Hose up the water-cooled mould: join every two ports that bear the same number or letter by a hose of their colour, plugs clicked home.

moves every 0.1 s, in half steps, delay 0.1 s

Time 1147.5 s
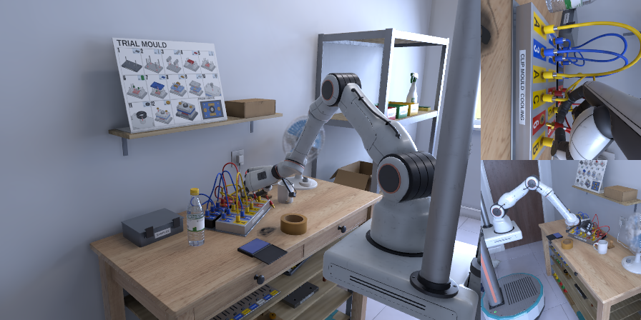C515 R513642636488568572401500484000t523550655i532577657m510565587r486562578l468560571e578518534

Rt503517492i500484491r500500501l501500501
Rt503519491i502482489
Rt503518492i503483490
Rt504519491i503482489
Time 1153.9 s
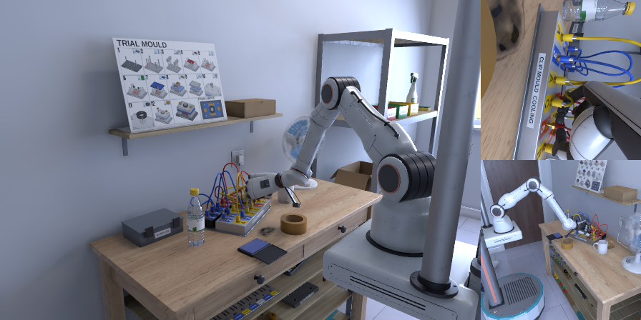C515 R512645633479557580403500474000t521551656i532578659m510564589r485562579l469560572e578520536

R511514494t505521489i498479487
R510512492i500479486
R510510492i503478486
hold
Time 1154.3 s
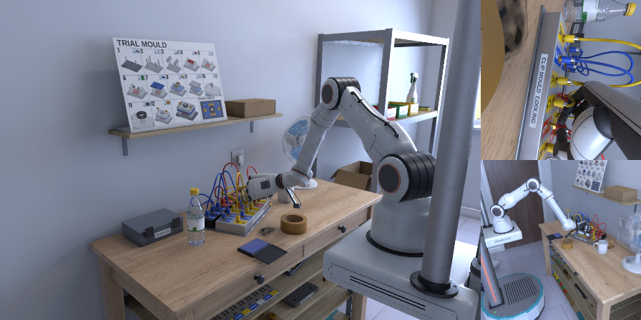C515 R513646632479556580403500474000t520551655i526579659m510564589r485562579l469560572e578521537

hold
hold
hold
hold
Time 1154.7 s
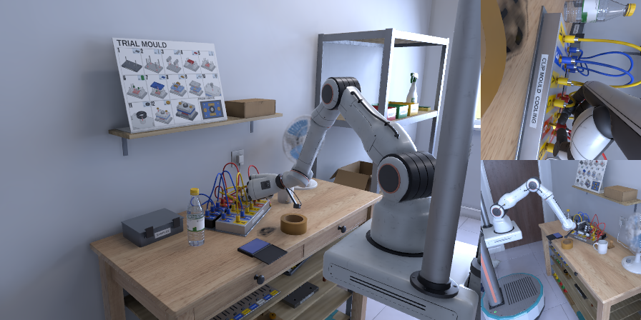C515 R513646632478556580403500474000t520551655i526579659m510564589r485562579l469560572e578521537

hold
R509510491t507522489i505477485
R509510488
R509512488502498499500
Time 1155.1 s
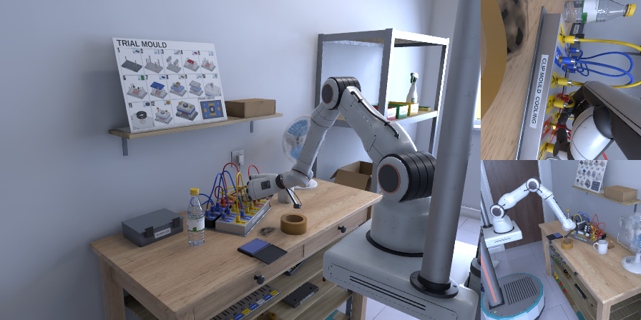C515 R513646632478556580403500474000t520551655i526579659m510564589r485562579l469560572e578521537

R511514487
hold
hold
R506510494
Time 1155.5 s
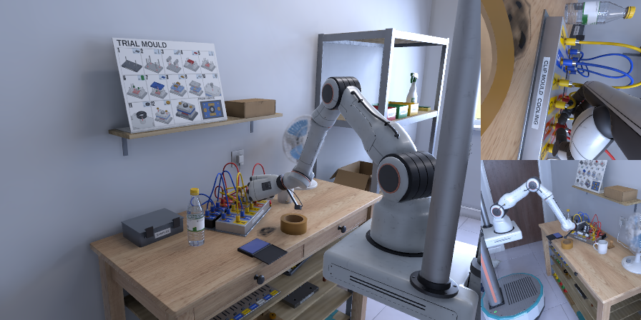C515 R513647631478556580403500474000t521551655i526579659m510564589r485562579l469560572e578520537

hold
hold
hold
hold
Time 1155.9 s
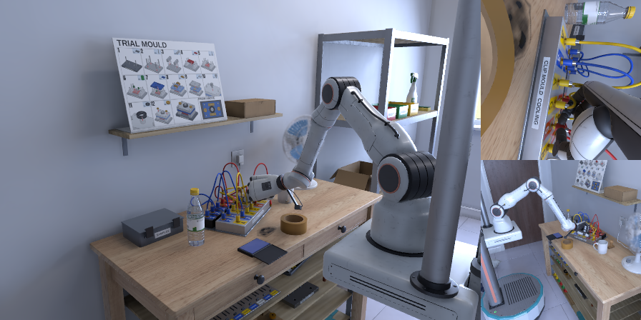C515 R513647631478556580403500474000t521551655i526579659m510564589r485562579l469560572e578521537

hold
R508512493t506523488i505475484
R507514492t507524487
R507516492i505475483
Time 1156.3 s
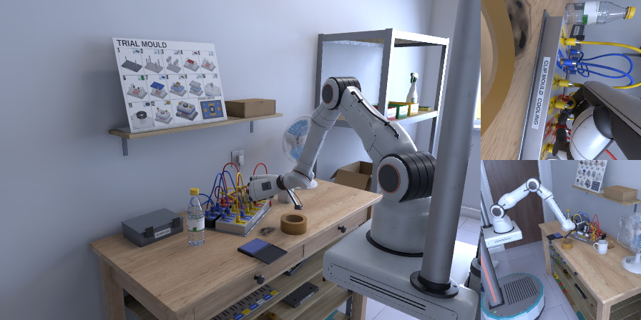C515 R513647631478556580403499474000t521551655i526579659m510564589r485562579l469560572e578521537

R509518491
hold
hold
hold
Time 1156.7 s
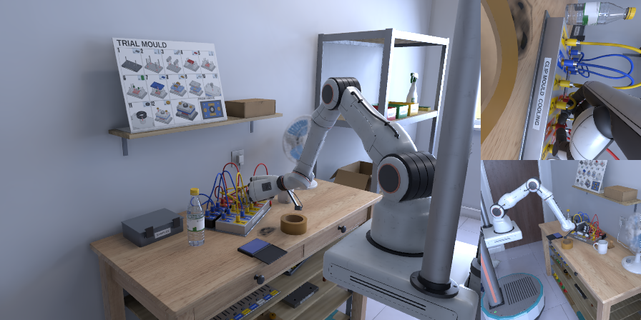C515 R513647630478556580404499474000t521551655i526579659m510564589r485562579l469560572e578521537

hold
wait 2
R506510494t506522489i504477485m500499502r500499501l501499501
R504506495t505511494i502490491m499498507r500497505l501498505
R504504495t503498498i499504496m499498512r500497510l501497509
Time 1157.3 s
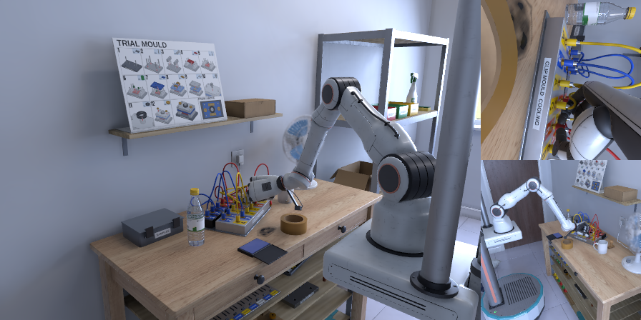C515 R513647630478556580403499474000t521551655i526579659m509564590r485561580l469559573e578521537

Rt503494500i498509498m499501511r500497511l501498507
Rt503493500i499509499m500500505
R501500497t501495501i499508500m500500503r500499504l500500502
R501492502495500498500m500500503r500500502l500500502
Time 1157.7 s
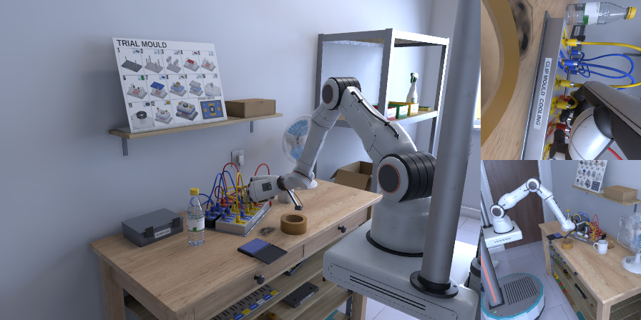C515 R514647630478556580403500474010t525545654i525589656m509562602r486557592l469556581e579521537

R500482509486502496500m500500503l500500502
R500478512484504495500t500501500m500500502r500500501l501500502
R500478512485504494500i500499500m500499502
R502486508492502498500i500498500l501499501
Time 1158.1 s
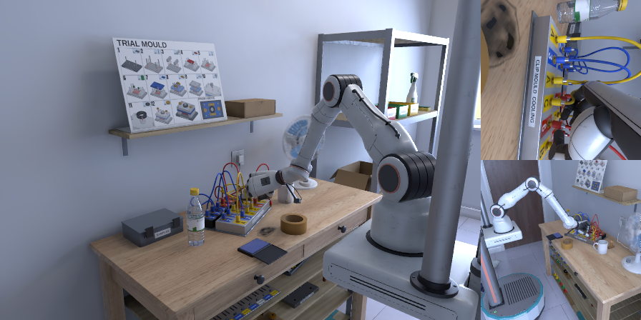C515 R514645632481565574403500476011t525545655i524592656m509562605r486557594l469556583e579519536

R501492502i500497500l501499501
R502496499500500500500
Ri500498500
Ri500498500
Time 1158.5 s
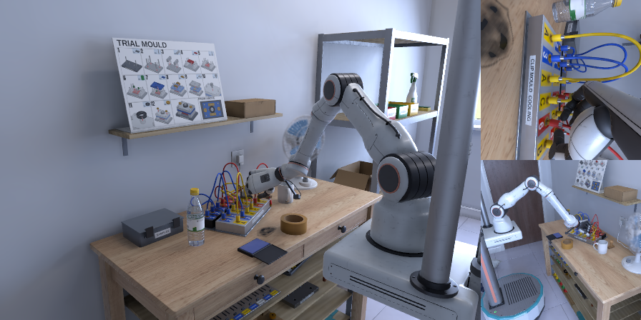C515 R514644633483567572403500477009t525545655i525590656m509561606r486557594l470555584e579518535

Ri500498500
Ri500498500m500501500
hold
hold
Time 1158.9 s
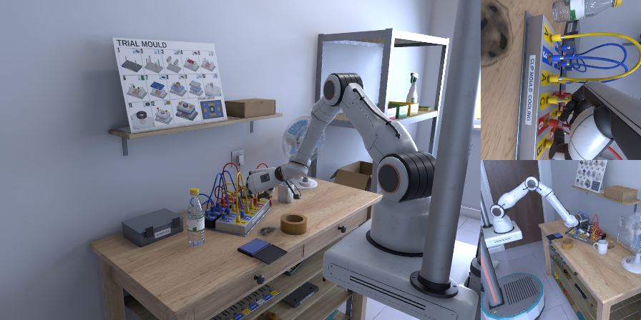C515 R514644633483567572403500477008t525545655i525588657m509562605r486557594l470555584e579518535

Ri500498500
R498498501t500504500i501494500
R499496503
Rt500504500i501494500
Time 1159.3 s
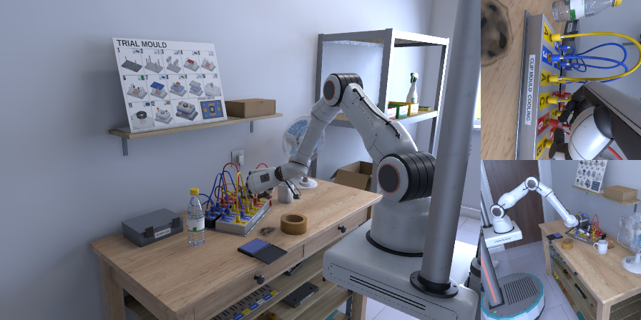C515 R514644633482567572403500477005t525547655i525585657m509562605r486557594l470555584e579518535

R500496500t499503500i500494500
Rt500503500i500499500
Rt500503500
Rt500504500i500501499
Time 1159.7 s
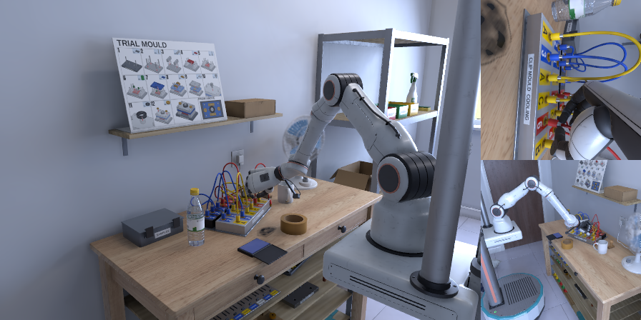C515 R513643634482567572403500477000t525552655i526581657m509562605r486557594l470555584e579518535

Rt500504500
Rt500500499i500499500
Rt501508495i502490495m500499498r500500498l500500498
R501502497t502514492i503484492m500499495r500500496l501500496
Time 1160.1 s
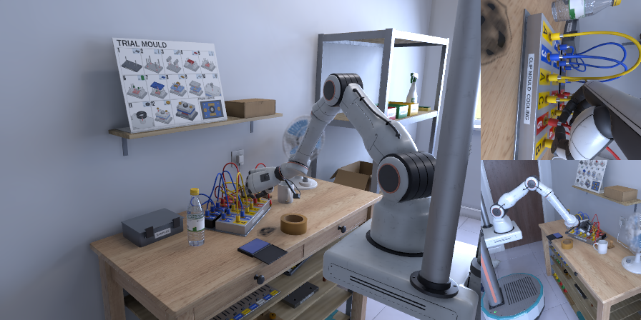C515 R514643634482567572403500476000t524553655i526582657m509562605r486557594l470555584e579518535

R503506496r500500496
R506512494t502514493i503486492m500500495r500500496l501501496
R509520491t502517491i503483490m500500495r500500496l501501496
R510528490t503520490i503480489r500501496
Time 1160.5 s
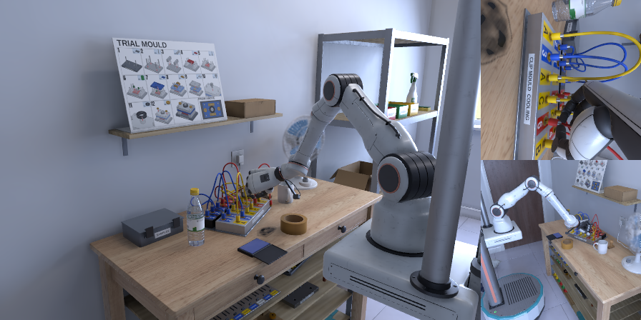C515 R513643634482566573403499476000t525555653i528579655m509562599r486557589l470556579e579518535

R513536491t503522488i502478487m500500496r500501496l500501497
R515536490t504525485i502475484m500500496r500501496l500501497
Rt505527483i505472482m500500496r500501496l500501497
Rm500500496r500501496l500501497
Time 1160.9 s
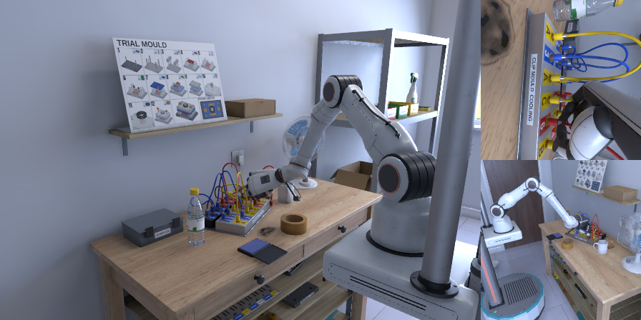C515 R514645633481566573403499477000t523557653i526579655m509562594r486557584l470558575e579519536

Rm500501497
Rr499502498l500501499
Rm500502498l500501499
hold
R510522492r500502499
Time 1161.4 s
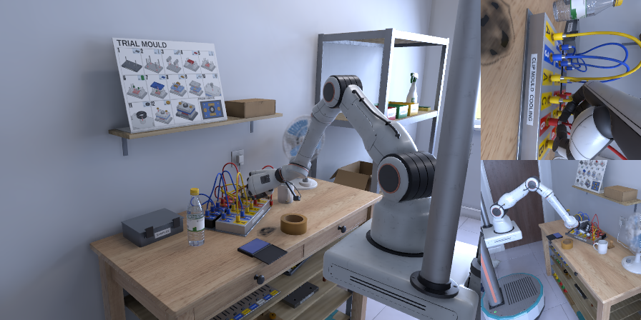C515 R514645633481566572403499476000t523557653i526579655m509564589r486559580l469559572e579519536

R506514494
R504506495
R504500495
R503496496
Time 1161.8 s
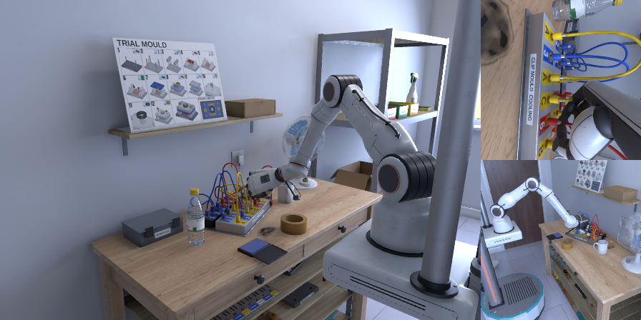C515 R514645634482567572403499477000t524557653i526578655m509564589r486561580l469559572e579519536

R503492496
hold
Rt505527483
hold
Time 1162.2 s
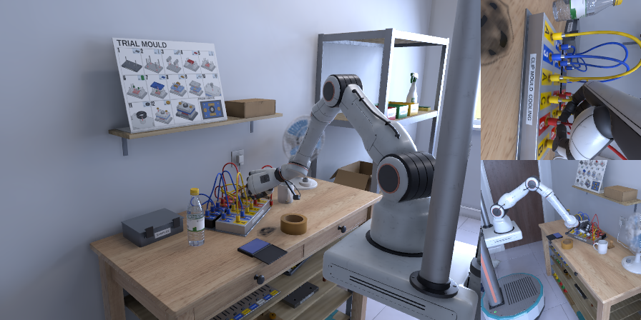C515 R514645633482567572403499477000t524557653i526578655m509564589r486561580l469559572e579519535

hold
Rt505526484i506474483
Rt503516490i503483489m500499504r500499502l501499502
Rt501497499i500501498m500499508r500497509l501498504
Rt500485502i498513501m500497512r500499509l501497511
Rt499483502i495515501m500498511r500499507l501498506
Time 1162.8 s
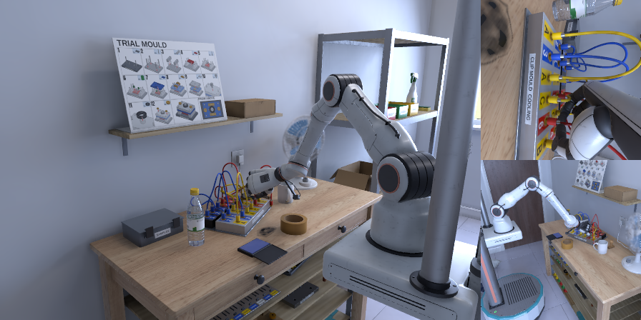C515 R513644634482567573403499477000t525556653i528579655m509563593r486559583l469558574e579518535

R503496496i497514502m500500508r500500503l500499503
Rt500495501i498508501m500500504r500500503l500500503
Rt500499500m499501503r500500503l500500502
Rt500501500i499502500l500500503
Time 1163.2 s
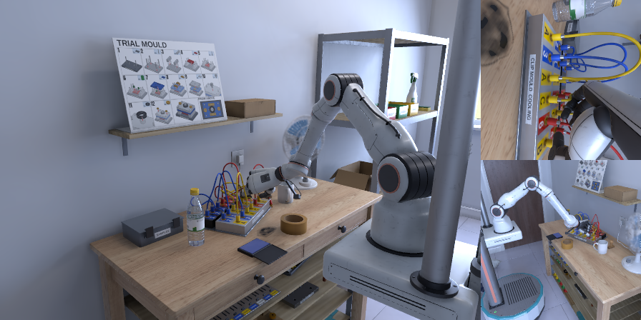C515 R514644633482567572403500477017t524540655i524595657m509561604r486559590l469556581e579518535

Ri499500500m500501502r500499502l501500502
Ri499499500
Ri499498500m500501501r500499501
R501496497i500497499
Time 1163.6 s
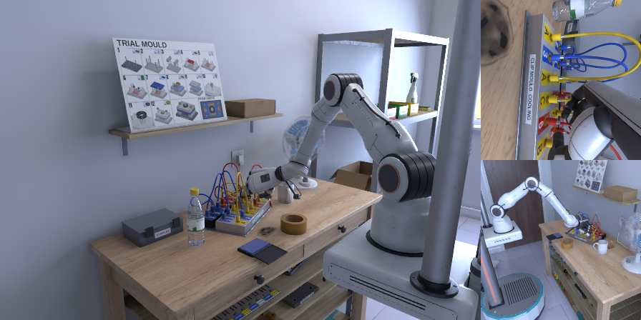C515 R514644633482567572403500476017t524541655i524597657m509562606r486558593l470556585e579518535

R502492492i500497499
R505486488i500497499
R509480484i500497500m500500499
R513476479i500498500
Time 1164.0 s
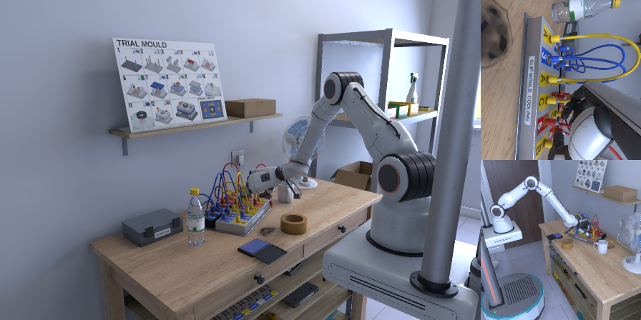C515 R515642632482567572403500476016t524541655i524594656m509562606r486557594l470556585e580515533

R520468473
R527462467
R541452459
R550448454
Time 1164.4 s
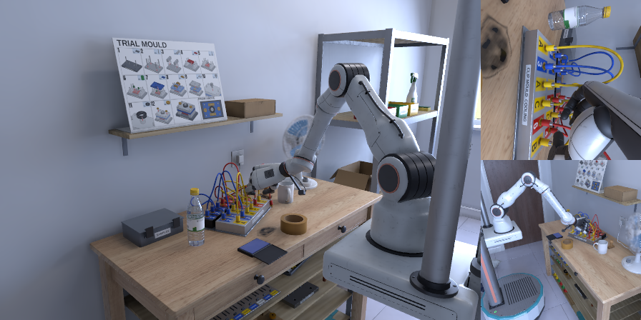C515 R519636626482567573403500477015t524541655i524593657m509562605r486557594l470556585e583509529

R559446449
R561446448
R558450452
R549460461
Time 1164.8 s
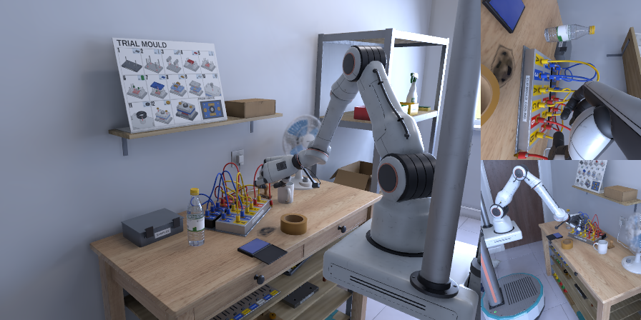C515 R530624616482566573403499476015t524541655i524593657m509562605r486557594l470556585e590497519

R528478480
R510492492
hold
hold
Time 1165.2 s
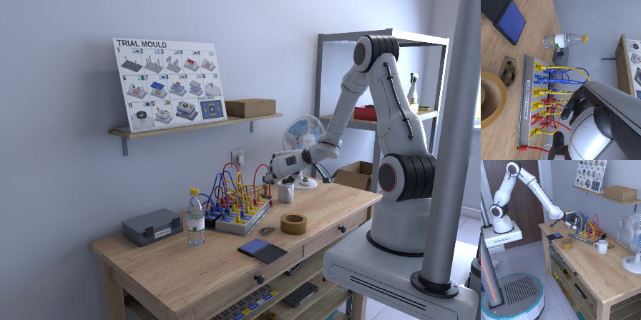C515 R537619611482567572403500476015t524541655i524593657m509562605r486557594l470556585e594492512

R499516528503490501500t500502500i500497500
R500532555505478502500t500504500i500495500
R502546570505472502500
R502544570506470503500t500499499i500499499
